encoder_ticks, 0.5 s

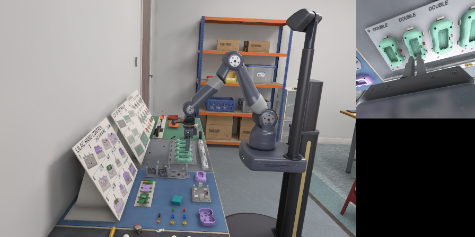R joints -5 39 96 0 45 5, 478 39 50, -1 0 -100, 0 -100 0, 9. Torso joints 469. Base. Camera 542 1524 582, 0 -97 -24, -100 -1 4
1989,2497,3142,2050,2560,2107,9,469,0,0,2048

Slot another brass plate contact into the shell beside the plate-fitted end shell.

1988,2496,3160,2043,2519,2114,8,469,0,0,2048
